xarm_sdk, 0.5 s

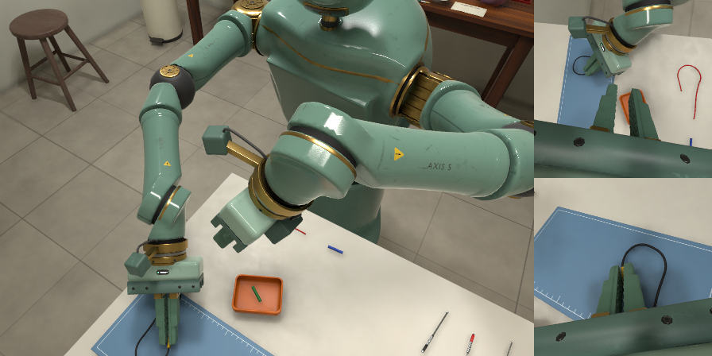R 785 131 21, 57 52 -64, 67 -74 -1, 5. L 660 166 212, 21 -44 -87, -98 -7 -20, 16. Camera 829 374 639, -49 -42 -77, -65 76 0
right.set_servo_cartesian([785.3, 131.4, 20.7, -179.3, -50.3, 41.9])
right.set_gripper_position(35)
left.set_servo_cartesian([660.3, 166.1, 212.4, -167.0, -26.5, -91.5])
left.set_gripper_position(124)

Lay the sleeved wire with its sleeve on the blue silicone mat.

right.set_servo_cartesian([786.2, 132.1, 17.4, -180.0, -49.6, 42.3])
right.set_gripper_position(120)
left.set_servo_cartesian([660.3, 165.9, 212.5, -166.9, -26.5, -91.5])
